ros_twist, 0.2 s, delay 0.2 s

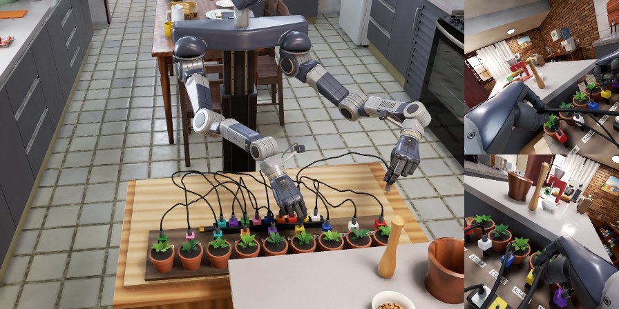R 749 104 147, 13 32 -94, 97 16 19, 0, tips 16 40 124, 24 50 125, 7 55 126, -10 42 58, -22 41 53. L 718 378 244, 30 -40 -87, -86 28 -43, 0, tips 14 -36 125, 23 -46 124, 6 -53 126, -10 -42 60, -21 -40 54. Base. Camera 1816 -194 1125, -82 7 -56, 9 100 -2

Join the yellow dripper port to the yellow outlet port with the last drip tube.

right_twist: {linear: {x: -0.008, y: 0.006, z: -0.012}, angular: {x: -0.65, y: -0.22, z: 0.00}}
right_gripper: {position: 0.000}
right_thumb: {thumb_x: 0.000, thumb_y: 0.000, thumb_z: 0.000}
right_index: {index_x: 0.000, index_y: 0.000, index_z: 0.000}
right_middle: {middle_x: 0.000, middle_y: 0.000, middle_z: 0.000}
right_ring: {ring_x: 0.000, ring_y: 0.000, ring_z: 0.000}
right_little: {little_x: 0.000, little_y: 0.000, little_z: 0.000}
left_twist: {linear: {x: 0.000, y: 0.000, z: 0.000}, angular: {x: 0.00, y: 0.00, z: 0.00}}
left_gripper: {position: 0.000}
left_thumb: {thumb_x: 0.000, thumb_y: 0.000, thumb_z: 0.000}
left_index: {index_x: 0.000, index_y: 0.000, index_z: 0.000}
left_middle: {middle_x: 0.000, middle_y: 0.000, middle_z: 0.000}
left_ring: {ring_x: 0.000, ring_y: 0.000, ring_z: 0.000}
left_little: {little_x: 0.000, little_y: 0.000, little_z: 0.000}
cmd_vel: {linear: {x: 0.000, y: 0.000}, angular: {z: 0.00}}
